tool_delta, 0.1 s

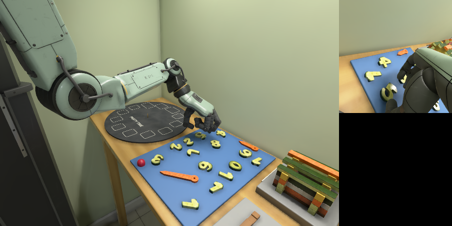R 120 372 597, 2 100 -1, 92 -2 -39, 32, tips 21 21 131, 21 91 133, 8 53 90, -13 48 80. Base. Camera 1270, 0 44 90, 100 0 0

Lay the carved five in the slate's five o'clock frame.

R502502504499500504499t500500500i500500500m501500499r500500500 B500500500
